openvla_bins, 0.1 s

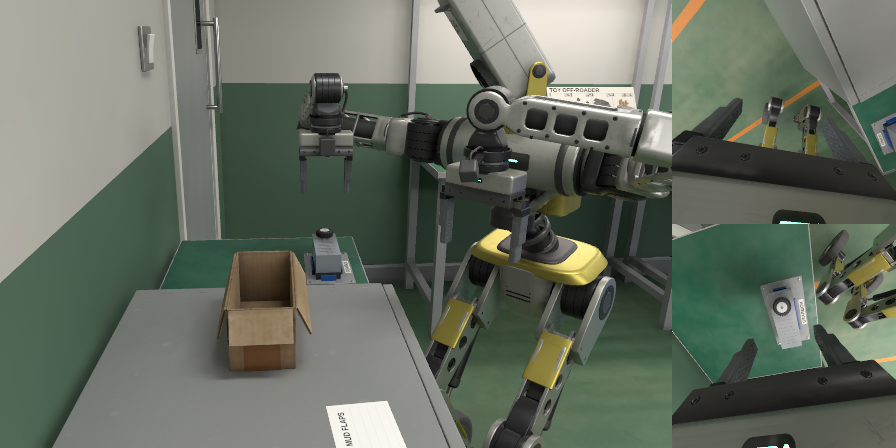R -23 -78 1268, -1 95 31, 100 -2 10, 80. L 223 31 919, -1 95 31, -73 -22 65, 110. Base. Camera 503, 1 -95 -31

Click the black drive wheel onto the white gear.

128 127 126 128 128 128 185 128 128 128 128 128 128 255 128 128 128
